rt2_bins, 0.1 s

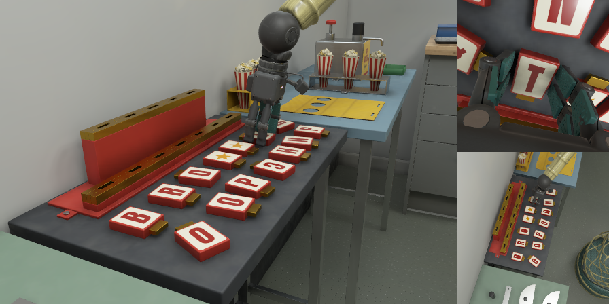R 763 25 22, 16 4 -99, -23 97 0, 59. Camera 254 782 320, 59 -73 -35, -78 -62 -2

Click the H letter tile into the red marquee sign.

0 128 128 128 128 128 128 166
